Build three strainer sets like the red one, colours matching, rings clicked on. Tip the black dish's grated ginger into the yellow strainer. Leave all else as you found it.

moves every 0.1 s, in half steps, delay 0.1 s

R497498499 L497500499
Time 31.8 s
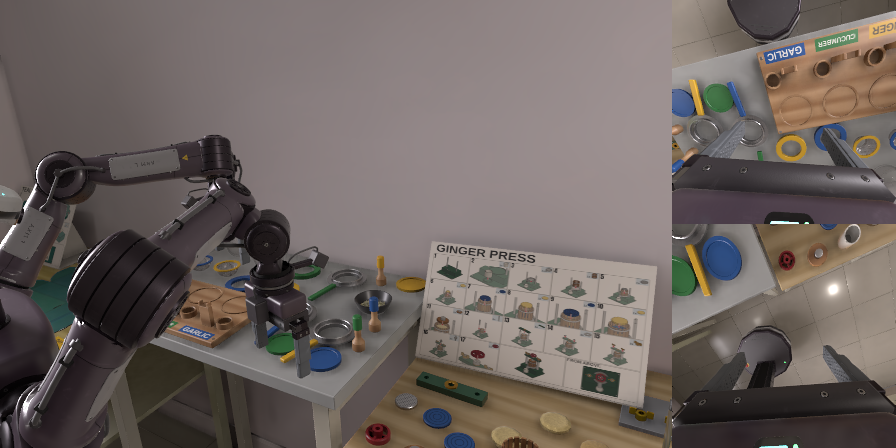C520 R472629437500600500564500423110e448559364 L434623536500600501436500577110e366562500

R497496499 L497498499
R497490499e503492505 L497492499e506496499
R497484499e503484505 L496484497e505486502
R497476499e503476505 L495476498e505480502
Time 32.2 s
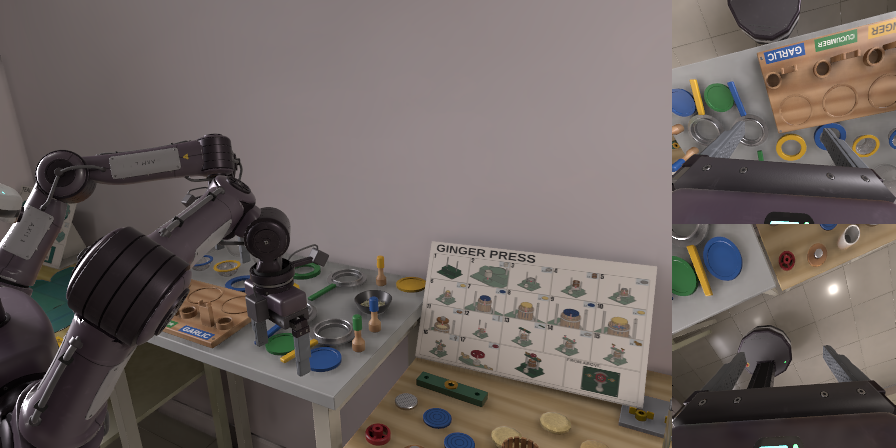C520 R472628437500600500564500423110e448558364 L434622537500600501436500577110e367561500

R497468499e503470505 L496468500e507474501
R497462499e503462505 L497462499e506466499
R497456499e501458506 L497456499e509462496
R497450499e497456508 L497450499e513462491
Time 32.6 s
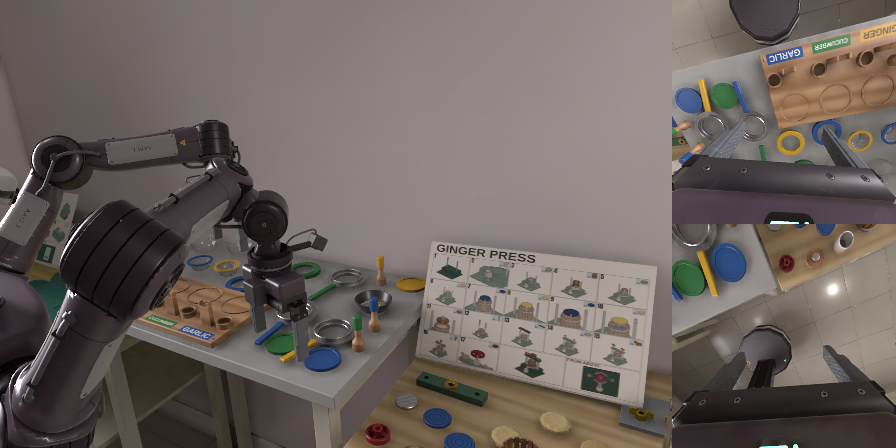C520 R472621437500600500564500423110e448552364 L434614536500600501436500577110e366554500

R497448499e497454508 L497450499e511462495
R497452499e499456507 L496454497e508462498
R497454499e501456506 L497456499e506462499
R497458499e504458507 L497458499e506462499
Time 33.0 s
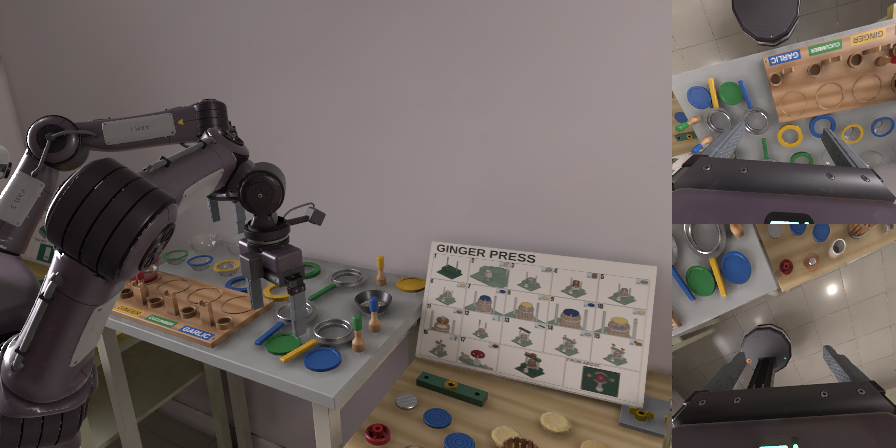C520 R472610437500600500564500423110e447542364 L434603536500600501436500577110e367545499

R497456499e502458508 L496456500e506462499
R497454499e501456506 L495454498e506460499
R497454499e501456506 L496456497e506460499
R496456500e502456508 L496456497e508462498
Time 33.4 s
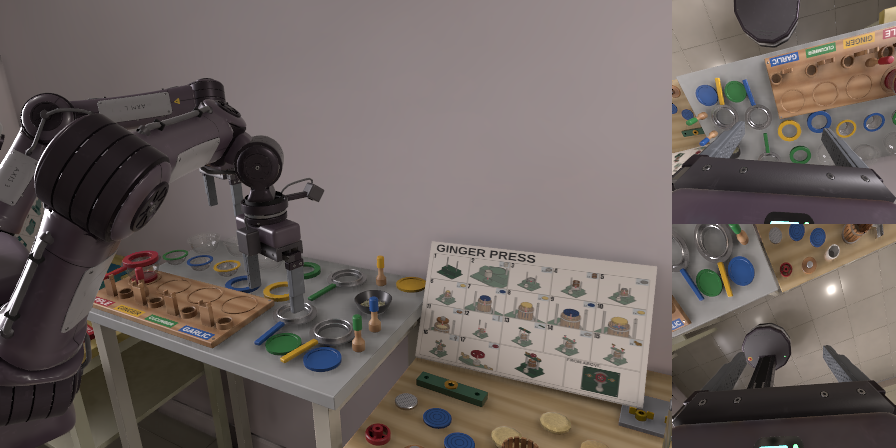C520 R472600437500600500564500423110e447532364 L434593537500600501436500577110e367535499

R497456499e502456508 L497456499e508462498
R497454499e502456508 L497454499e506460499
R497454499e501456506 L497456499e506460499
R497454499e501456506 L496454500e506460499
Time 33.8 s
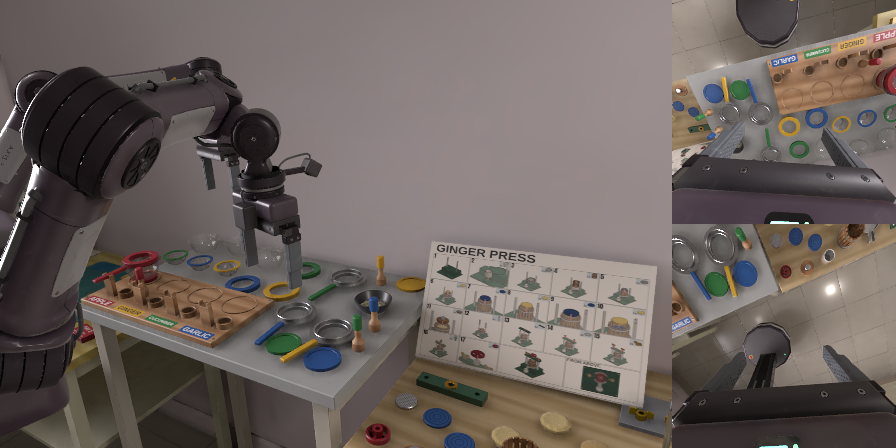C520 R472590437500600500564500423110e447522364 L434583536500600501436500577110e367525499

R497458499e504458507 L495458498e509462500
R496458500e504458507 L496458497e508462498
R496456500e502458508 L497458499e508462498
R497454499e501458506 L497456499e508462498
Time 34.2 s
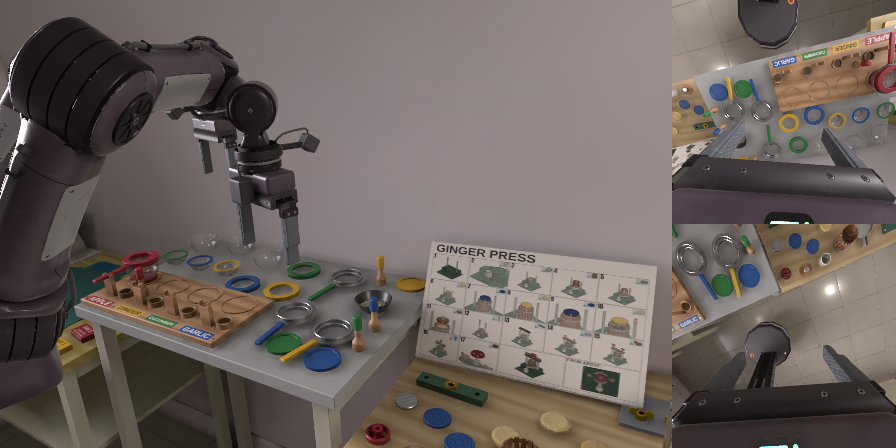C520 R472580437500600500564500423110e448512364 L434574536500600501436500577110e367515499

R497456499e501458506 L496458500e508462498
R497454499e501456506 L495454498e506462499
R497456499e502458508 L496456497e508462498
R497456499e502458508 L496458497e508462498
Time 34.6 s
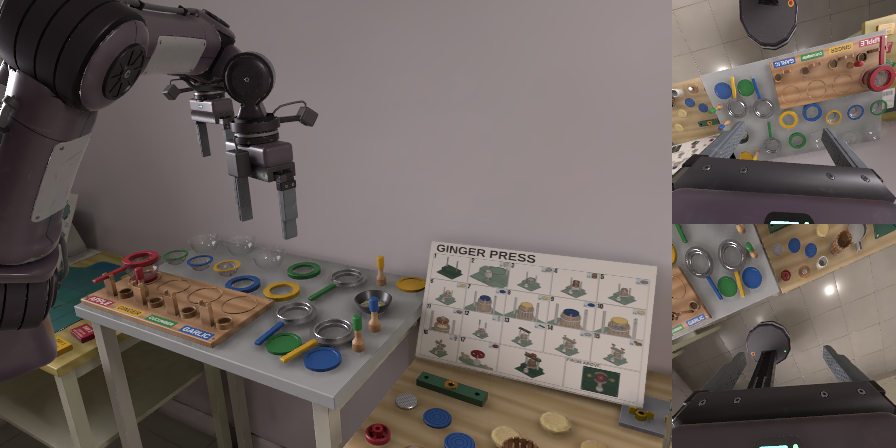C520 R472570437500600500564500423110e447502364 L434564537500600501436500577110e367505499

R497458499e502458508 L497458499e508464498
R497456499e501456506 L496456500e508462498
R497454499e501456506 L495456498e508462498
R496454500e502458508 L495456498e508462498
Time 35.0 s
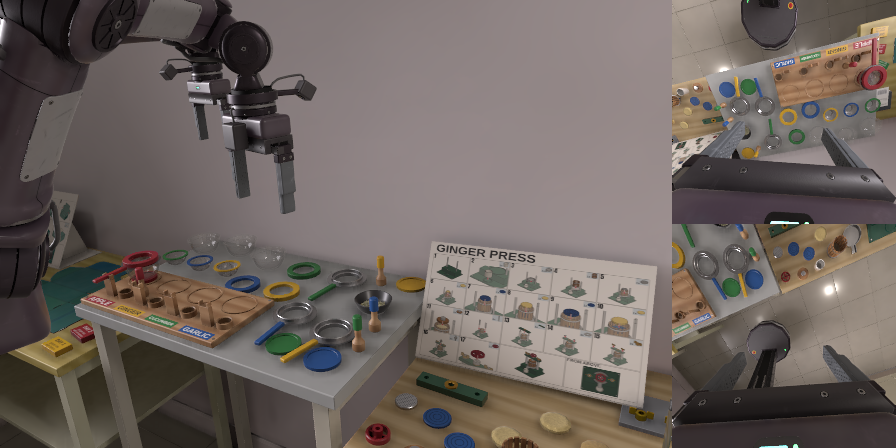C520 R472561437500600500564500423110e447492364 L434554537500600501436500577110e367495499

R496456500e504458507 L496458497e508464498
R497462499e505460506 L497464499e507464501
R497470499e507464505 L497470499e504466507
R497478499e505472506 L495478498e503476505
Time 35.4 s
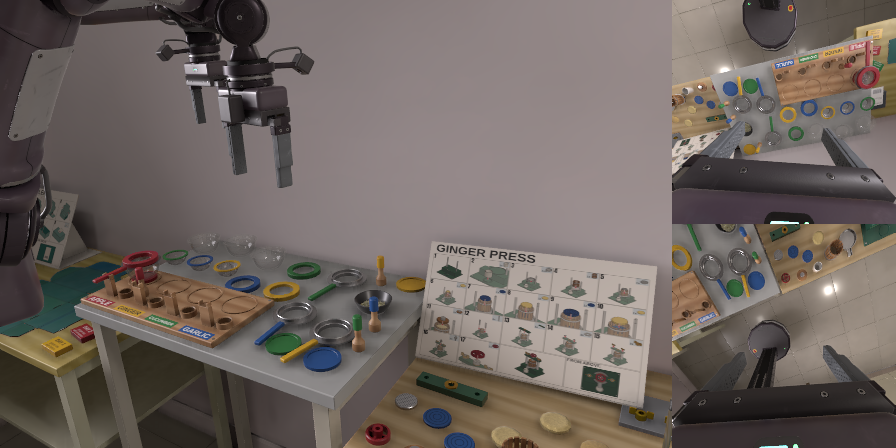C520 R472552437500600500564500423110e448483364 L434546537500600501436500577110e367486499

R497484499e503484505 L496486500e507488501
L496492500
hold
hold
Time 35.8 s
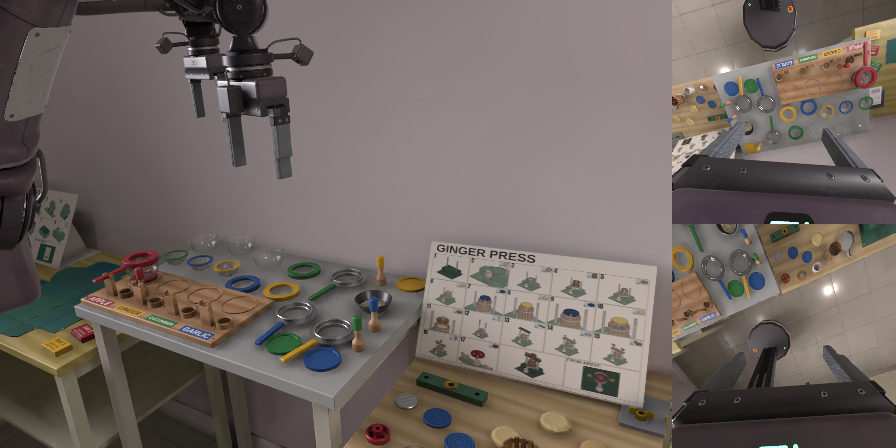C520 R472550437500600500564500423110e448479364 L434543537500600501436500577110e366482500

hold
B501501501
B505503507
B512506517
B519510527
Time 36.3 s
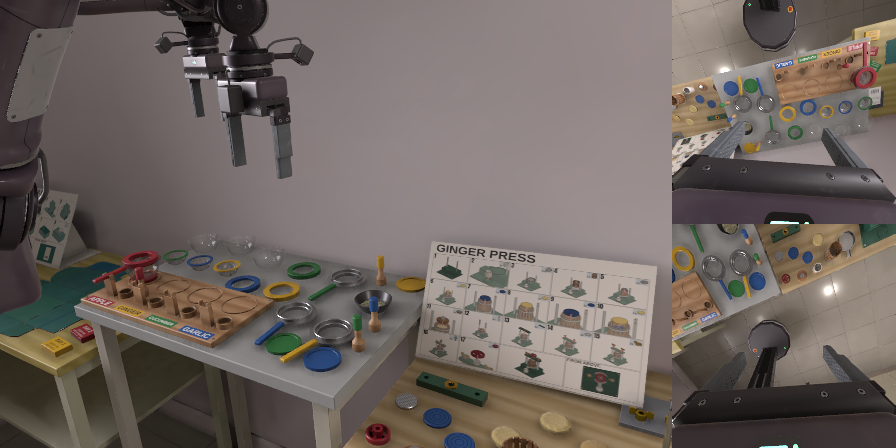C520 R472549438500600500565500424110e449479366 L433543537500600501435499576110e366482501

B525513536
B530517544
B535520551
B539522556
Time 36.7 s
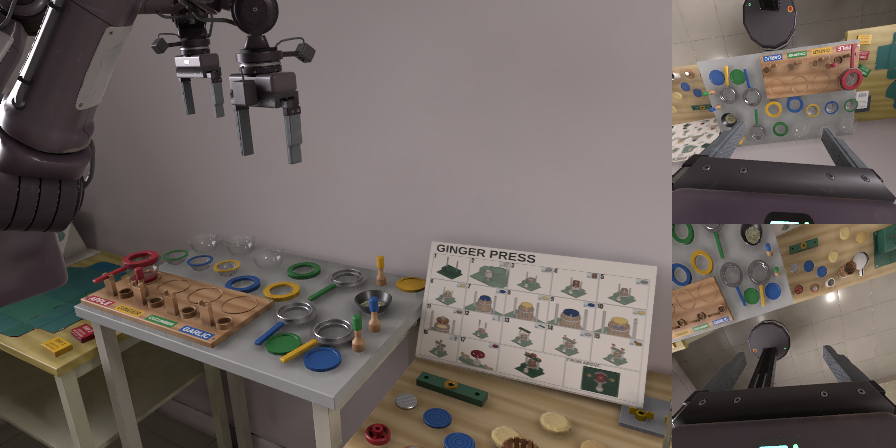C520 R473550462500600500573500431110e457479388 L424543557500600501428499569110e361482513

B541523560
B542525563
B542525563
B542524562
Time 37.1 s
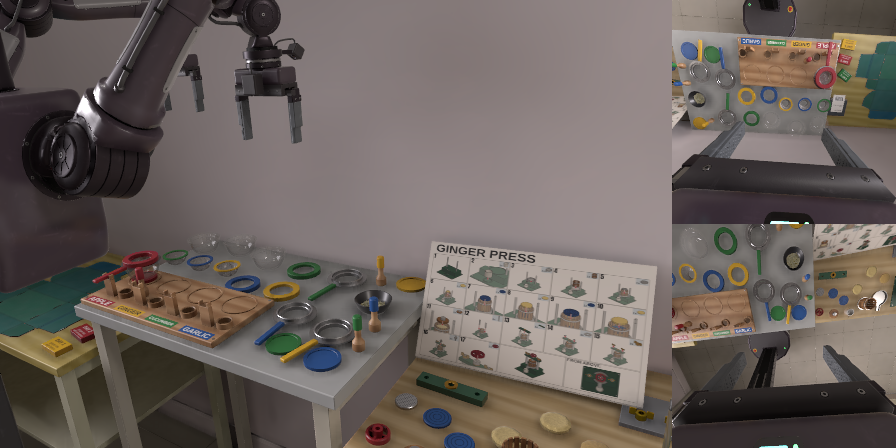C520 R468550503500600500584500446110e466479426 L402543587500600501416499555110e348482532

B540523560
B538522557
B534520551
L496498491 B530517544
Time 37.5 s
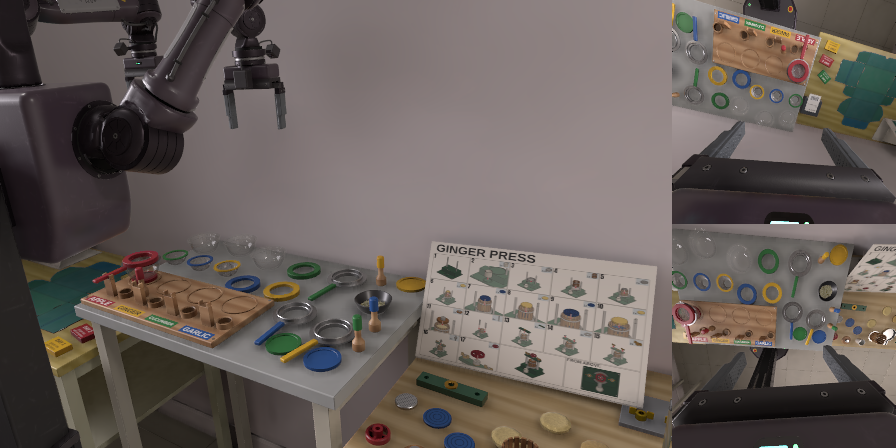C520 R455550542500600500593500462110e468479466 L375543613500600500408500538110e332481548

B525513536
B519510527
B512506518
B505503508
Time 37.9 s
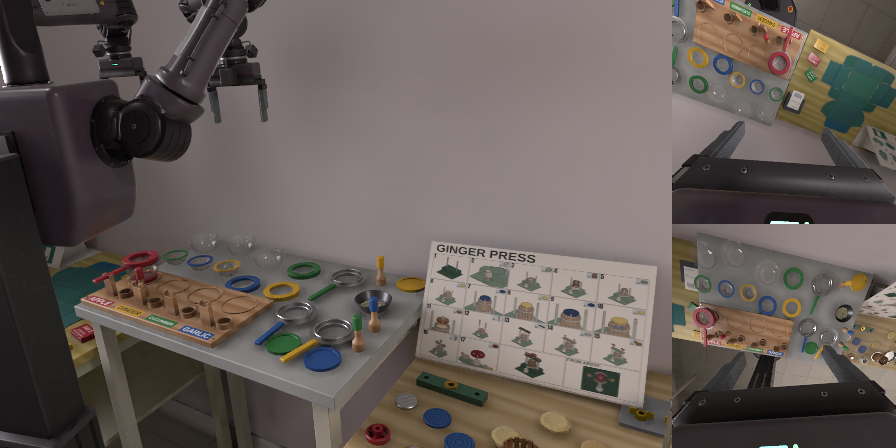C520 R443549565500600500596500473110e465479491 L355543626500600500404500527110e320481556

hold
hold
hold
hold
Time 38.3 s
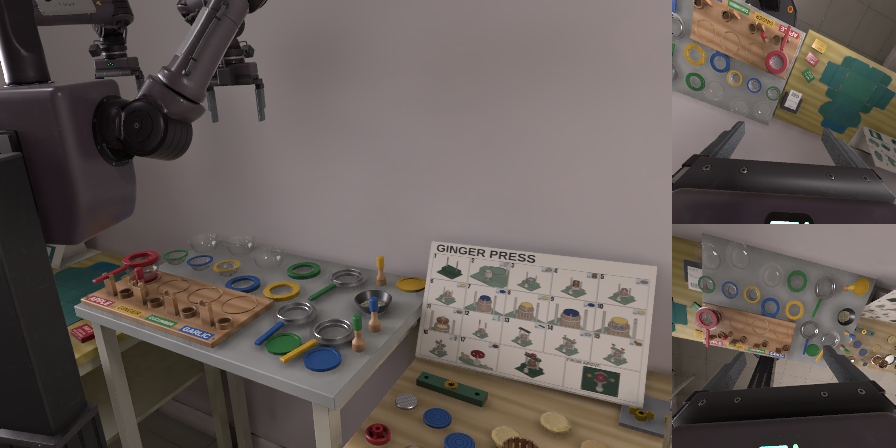C520 R442549567500600500597500475110e465479493 L353543626500600501403500526110e318481557

hold
hold
hold
hold
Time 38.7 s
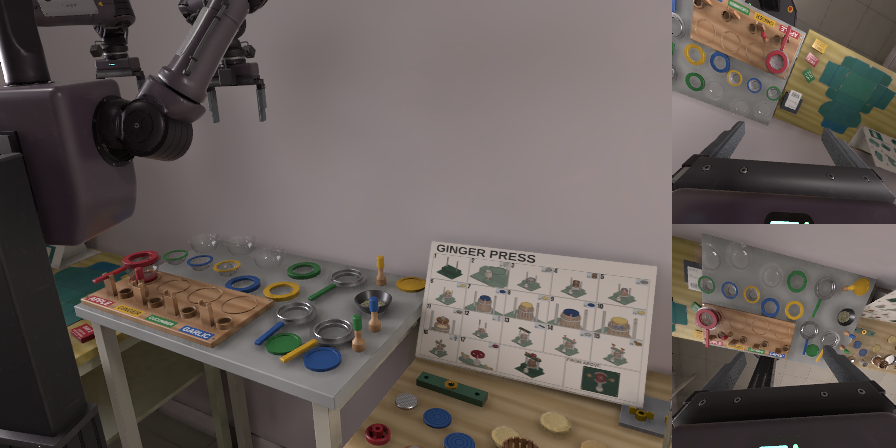C520 R442550568500600500597500475110e464479494 L353543627500600500403500526110e319482557

hold
hold
R501498497
R505498502
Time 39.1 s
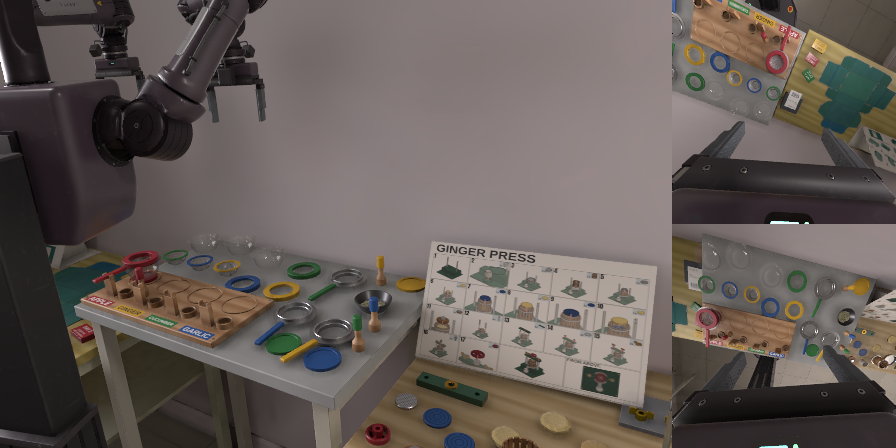C520 R442549567500600500597500475110e465479494 L353543626500600501403500526110e319481557

R513496500502502499500
R523490498504504500500
R533486495506504499500
R543484492508504498500e505498478
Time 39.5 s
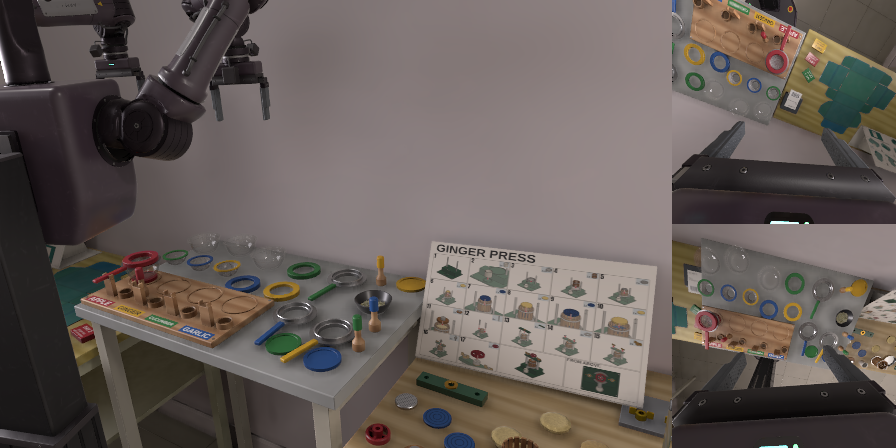C520 R445548568500600501596500473110e465479492 L353543627500600500403500526110e319482557

R553482490511504499500e504498471
R561482488511506499500e507504470
R567482487511506499500e509506469
R574482484511506499500e511508463
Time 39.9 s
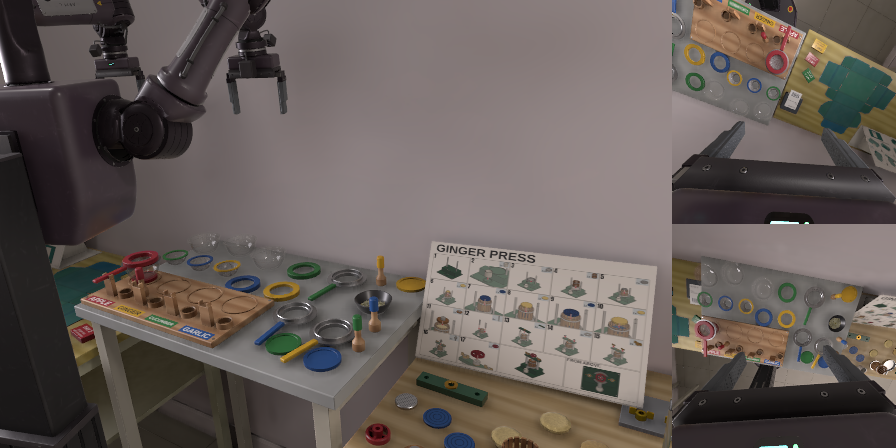C520 R457545566501600509595502470110e468480485 L353543626500600501403500526110e319482557

R580482477511508499500e513512458
R583486470513508500500e514516455
R587490464513506500500e517520452
R588496457512506501500e517524454
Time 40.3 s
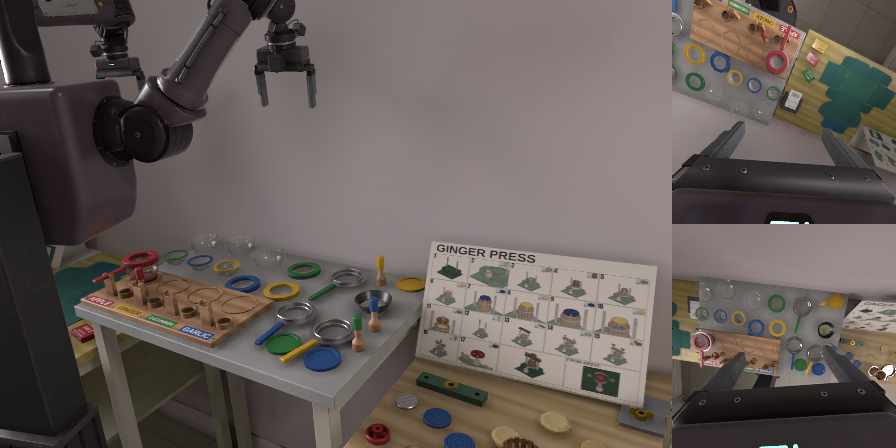C520 R475542562501598518594506465110e471483474 L353543627500600500403500526110e319482557

R586504453512506503500e519530453
R585514450512504503500e519536453
R580524450511502504500e520540455
R573536449511500504500e521546461
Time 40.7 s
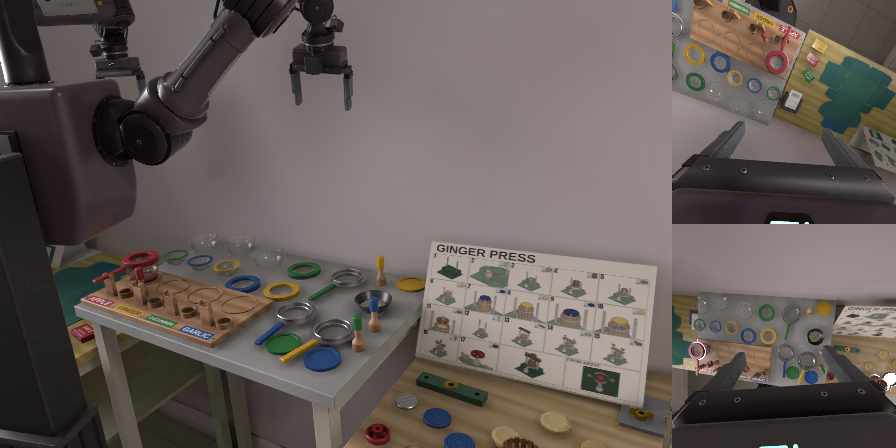C520 R496543552499596528592512463110e475491461 L353543626500600501403500526110e319482557

R567548450509498505500
R558558454509496505500
R549568458509494505500e525560474
R537578466507490505500e527564482
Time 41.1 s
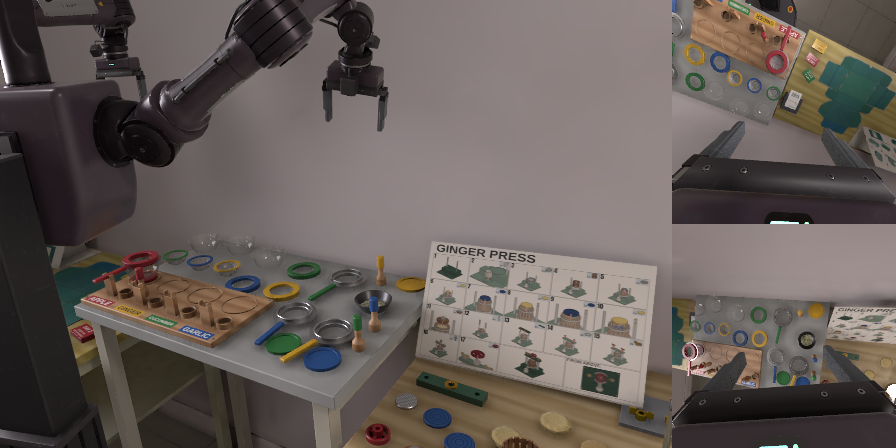C520 R511554541494593535592519465110e480502452 L353543627500600500403500526110e319482557

R523586475505486506500e526562494
R513590485503484505500e525562501
R504592494502480504500e527566509
R495592503504476503500e526566516
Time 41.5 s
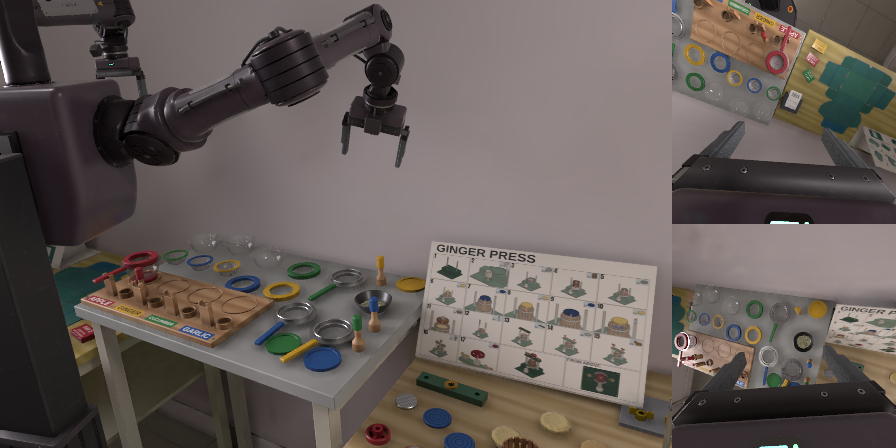C520 R518573536486591538594525476110e485517448 L353543626500600501403500526110e319482558

R483590511504472503500e524562522
R477586516500470500500e524556531
R473580522499468498500e524550540
R470574526500466496500e522546545
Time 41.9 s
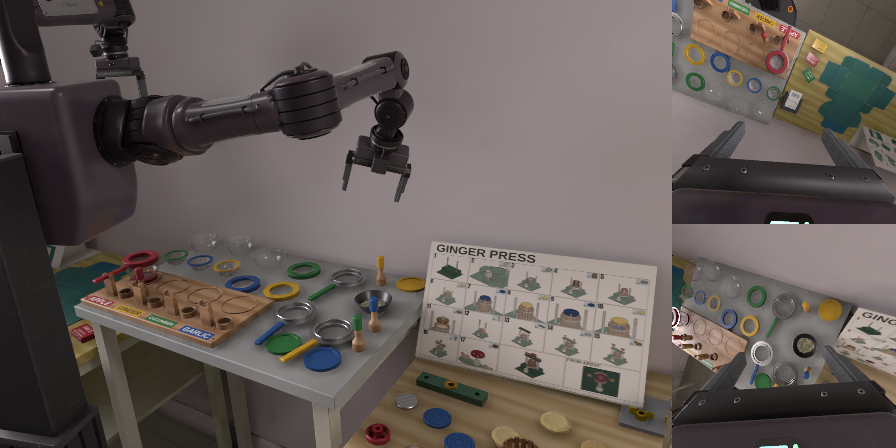C520 R516593539476590536596527497110e490530452 L353543627500600501403500526110e319482558

R469564528499466494500e518536547
R469556528500464491500e516526550
R473552527499462489500
R477542527498464487500
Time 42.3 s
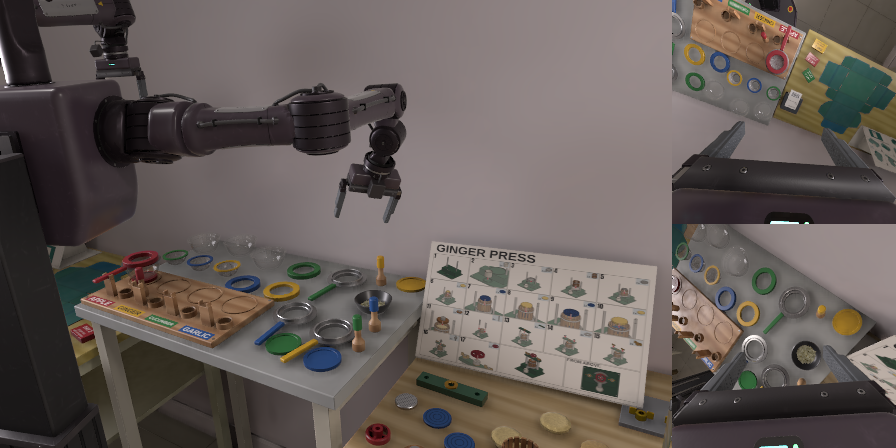C520 R510609545471591528594523523110e493537461 L353543627500600500403500526110e319482558

R482534522497464488500e510514553
R487526520496464487500e509508551
R494520519497466484500e506492548 Le509506505
R501514515496468482500e506486544
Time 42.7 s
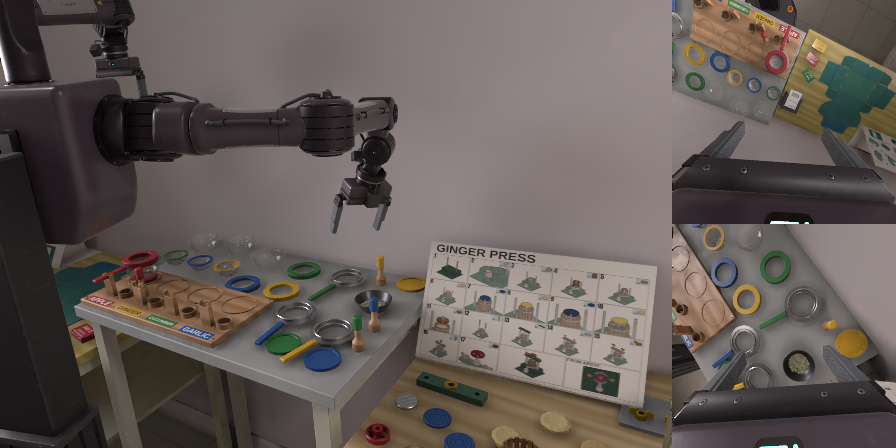C520 R507617551473594518586516549110e495540472 L353543627500600501403499526110e318481558

R509508513495468480500e502480546
R512502510496470482500e501484542
R514500506495474485500e499482538
R515496504495478485500e499482534
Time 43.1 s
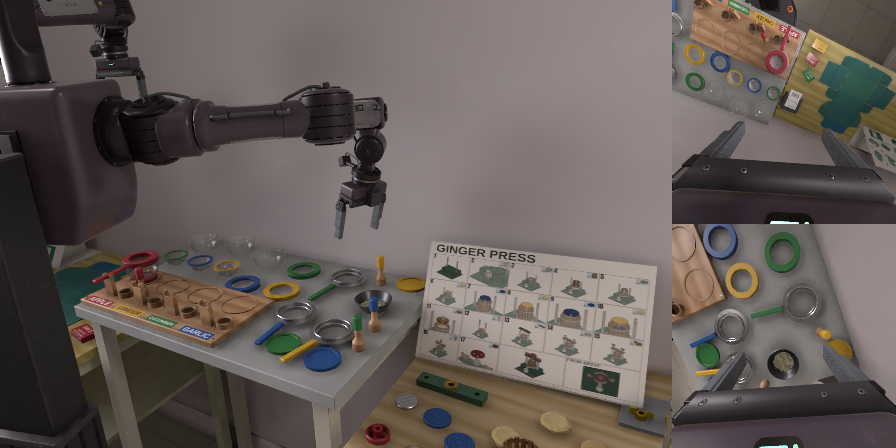C520 R508620555482598509573507568110e496537479 L353543627500600501403500526110e319482558

R518492505495480485500e498482532
R516492501496482487500e497480526
R516490501497484488500e497484526
R515488499497486488500e497486521
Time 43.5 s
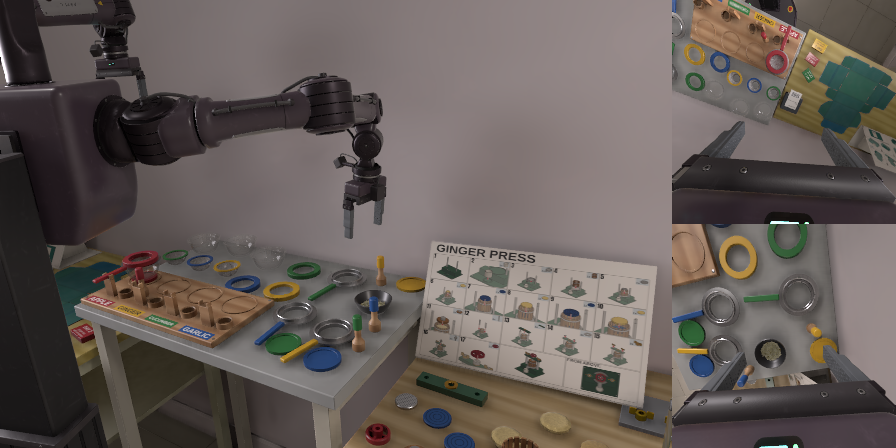C520 R513619556492600503562502579110e496533485 L353543627500600501403500526110e319482558

R513490498497490490500e497484517
R511490499498492492500
R505492497497496495500
R501496497
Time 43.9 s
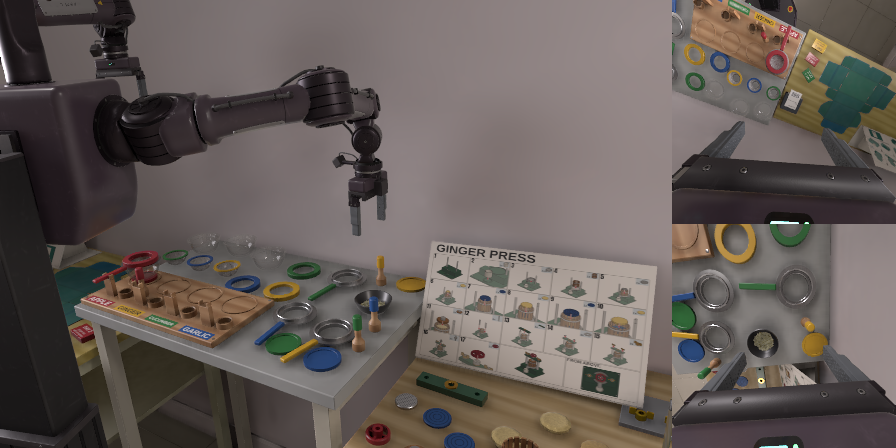C520 R517617556499600501555500584110e495530487 L353543627500600501403499526110e318482558

hold
R496498497500498500500
hold
hold
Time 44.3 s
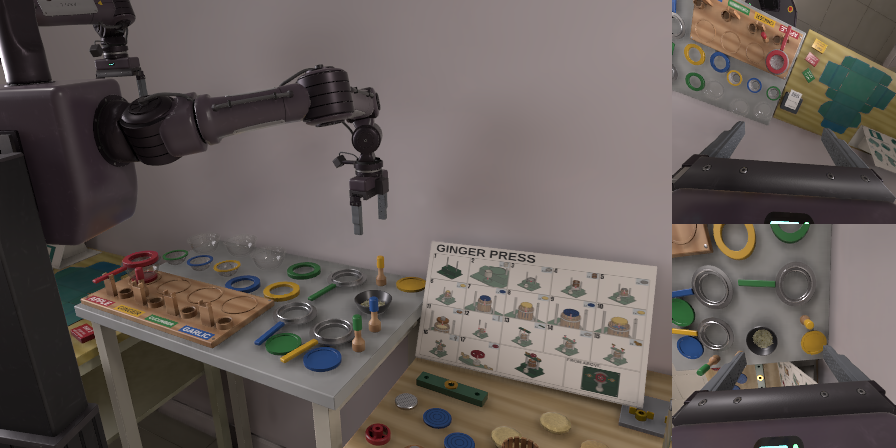C520 R517617556500600500554500584110e495530487 L353543627500600500403500526110e318482558

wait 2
R496496497
R494496496
hold
R496496497
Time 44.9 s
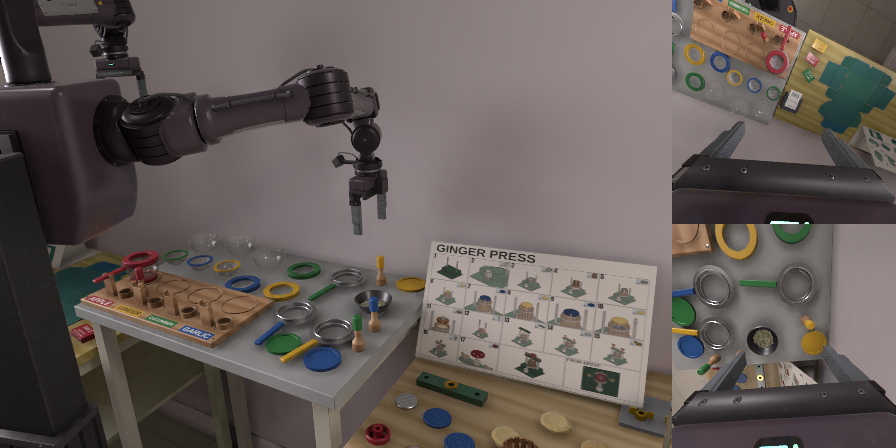C520 R517617556500600500554500584110e495530487 L353543627500600501403500526110e318482558

hold
hold
R503504510500500500460
R508516525500500500460
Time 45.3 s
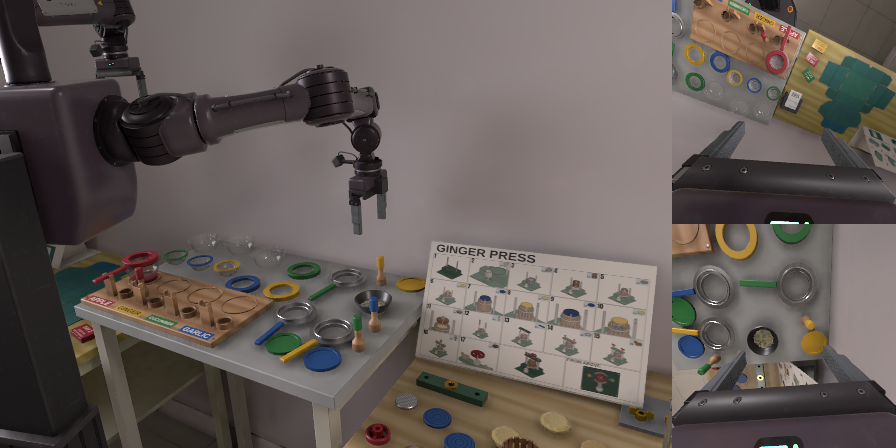C520 R517617556500600500554500584110e495530487 L353543627500600501403500526110e318482558

R512538539499500498460
R518560547
R518572547502500499460
R515574539502500499460
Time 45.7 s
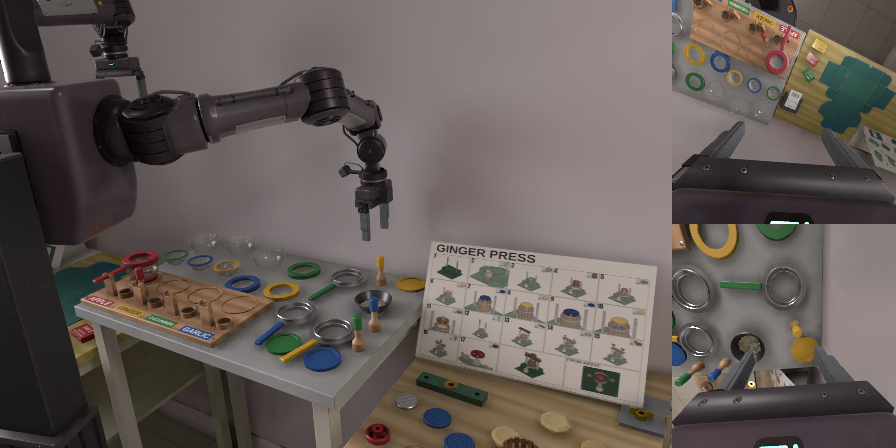C520 R521627565500600499554501584078e493531499 L353543627500600501403500526110e319482558

R508560525502500499469
R503542510
R500518500e493524517
R496502497
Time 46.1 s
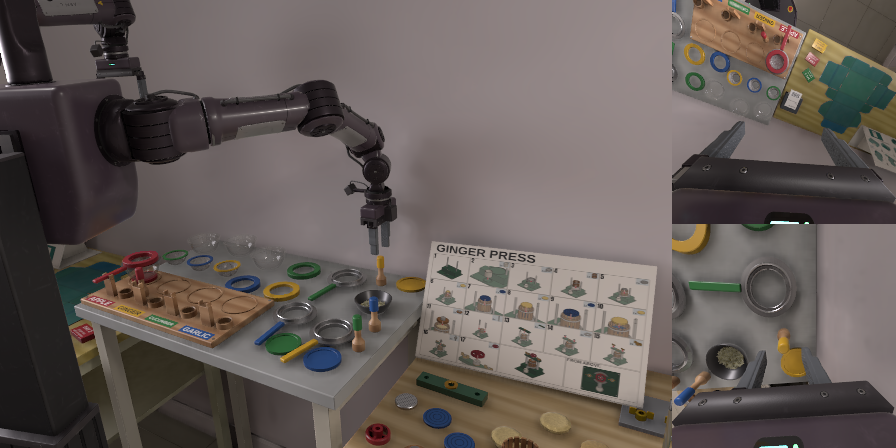C520 R523640571500600500554500584042e490537510 L353543627500600501403500526110e318482558

hold
hold
hold
hold
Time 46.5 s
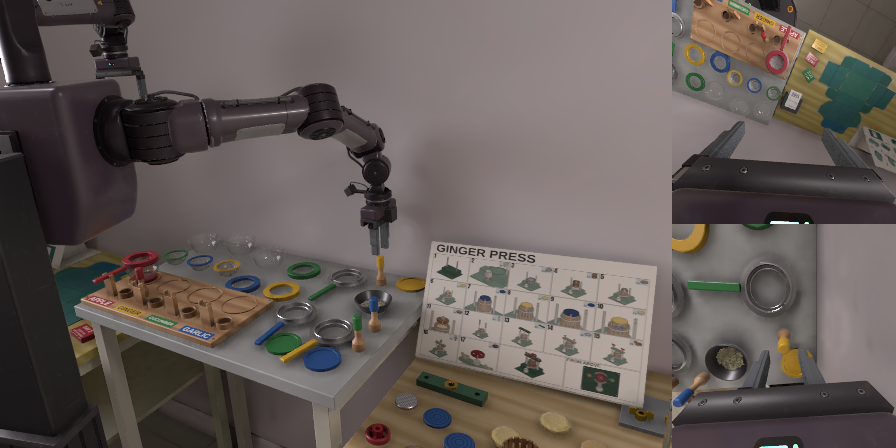C520 R523640571500600500554500584040e490539510 L353543627500600501403500526110e318482558

hold
hold
hold
hold
R496512497
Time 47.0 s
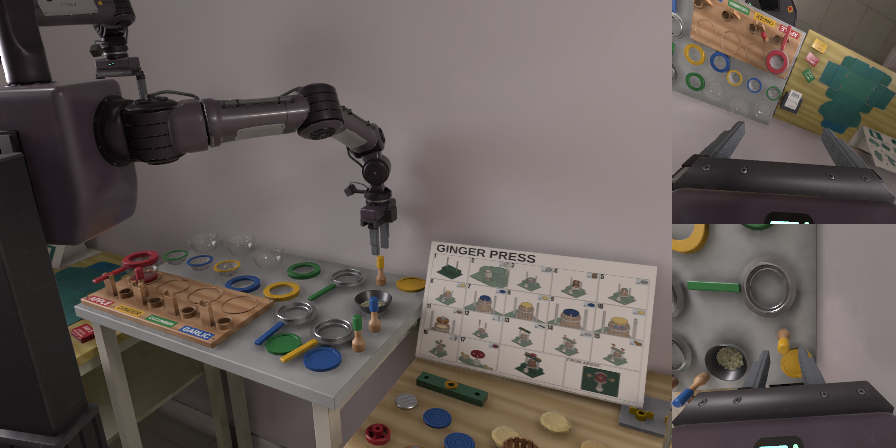C520 R523640571500600500554500584040e490539510 L353543627500600501403499526110e318482558

R495526498
R495532498
R498530496
R497524495
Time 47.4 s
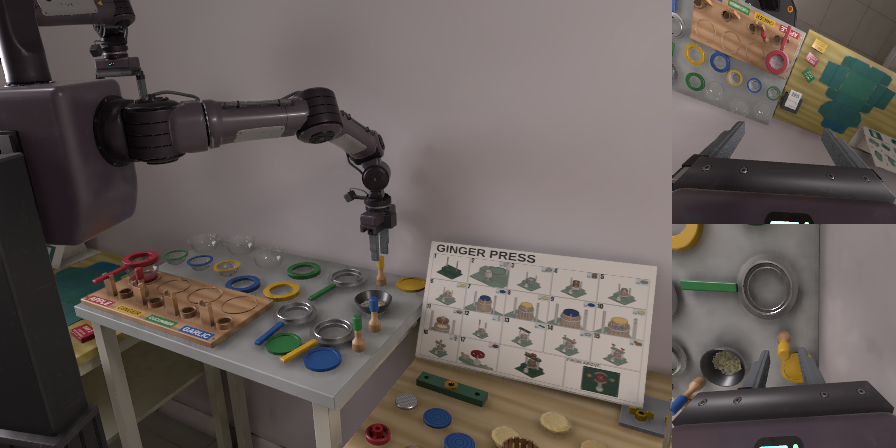C520 R523645571500600500554500584040e489541511 L353543627500600501403500526110e318482558

R496516497502500499468
R496508497 L496500495
hold
R496498497
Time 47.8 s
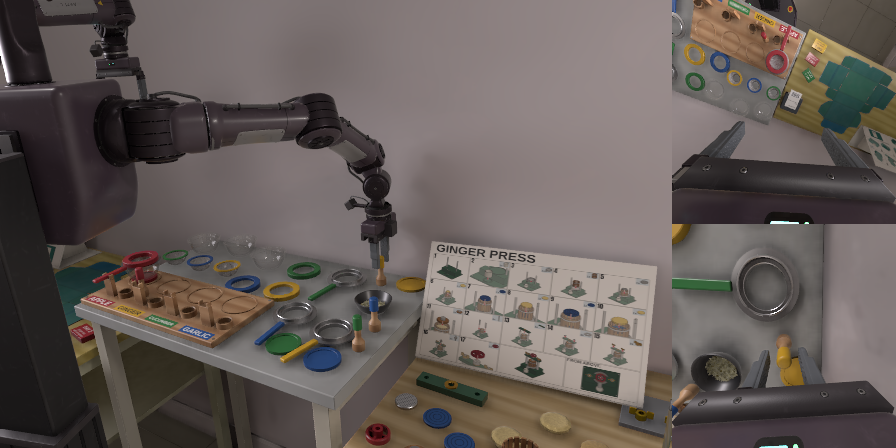C520 R523649571500600500554500584039e489544512 L353543627500600501403499526110e318482558

hold
hold
hold
hold
R495480498500502500500
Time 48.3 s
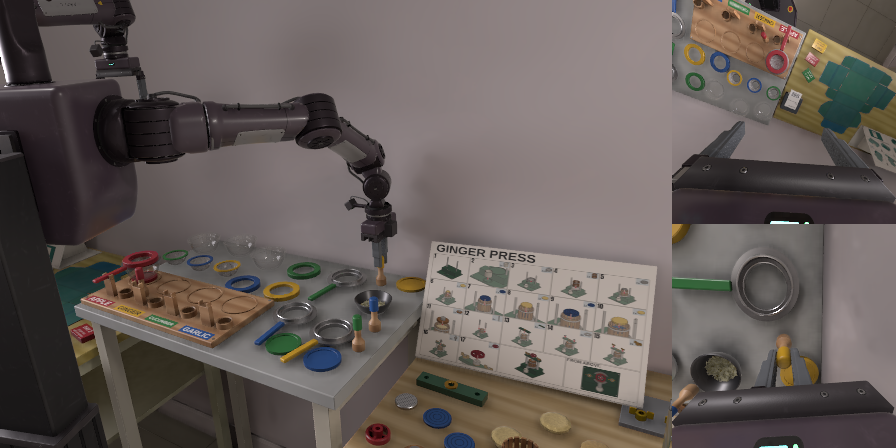C520 R523649571500600501554499584019e489544512 L353543627500600501403500526110e318482558

R489460496
R463444493500502500500
R437442489500504500500
R415450486
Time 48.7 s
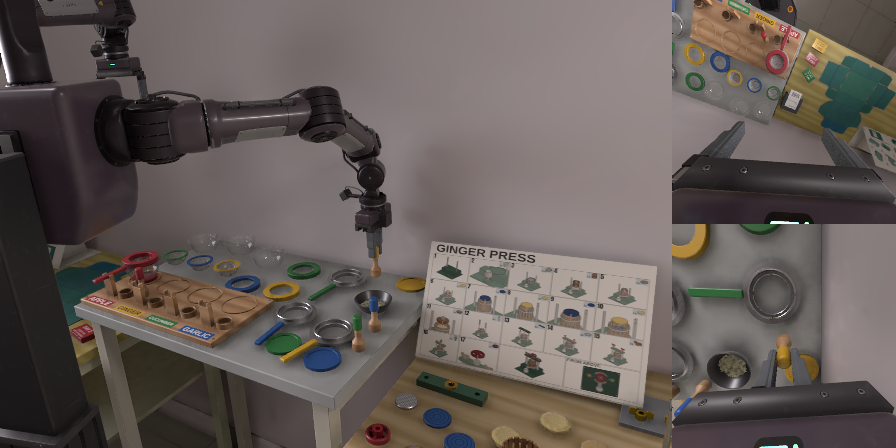C520 R518641570500600501555499583019e491540508 L354543627500600500403499526110e318482558

R402460486498502501500
R398470487498504501500e504486485
R396478488e501488493
R397484486500502500500
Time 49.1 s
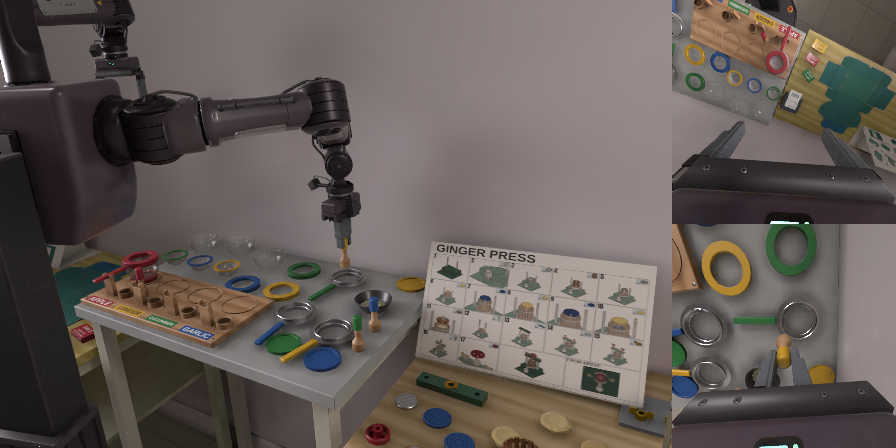C520 R497633567501600500557499582019e494536499 L353543626500600501403500526110e318482558

R397484486500504500500
R397486486
R395488487498502501500
R395490485498504501500e493494530
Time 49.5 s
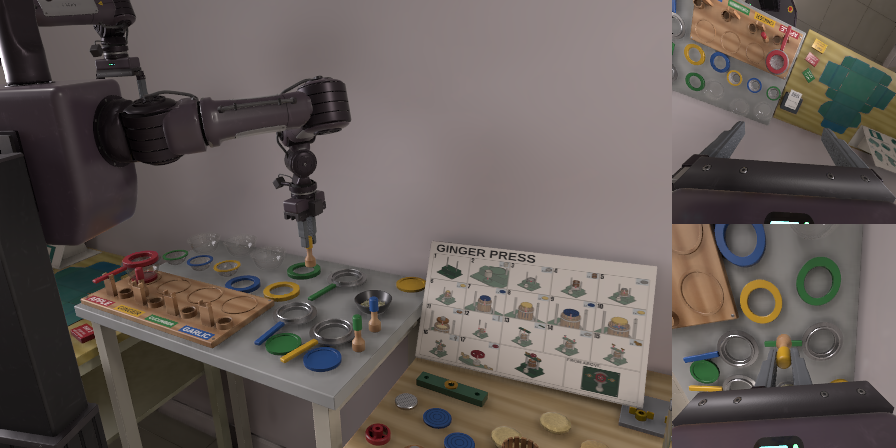C520 R475630565501600500559499581019e494535498 L353543627500600500403499526110e319482558

R394492487e491494536
R396494488501504502500e484494545
R395496487e481496552
R395496487500502500500e477502558
